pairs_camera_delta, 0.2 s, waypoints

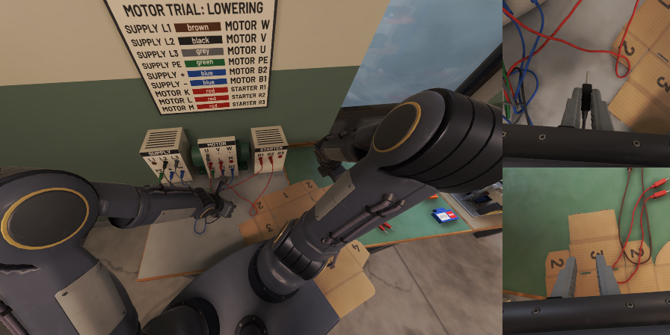R 328 36 674, 44 43 79, 36 73 -59, 24. L -92 153 683, 24 24 94, 86 40 -32, 11. Base. Head -31 52. Camera 749, 0 -62 -78

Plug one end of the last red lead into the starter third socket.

R: position x=+60 y=+42 z=+5 rotation rx=+0.4 ry=+10.8 rz=+13.0 | L: position x=-70 y=-37 z=-47 rotation rx=-0.1 ry=-8.2 rz=-10.4 grip=-10 | base forward=+0 left=+0 turn_left=+0.0
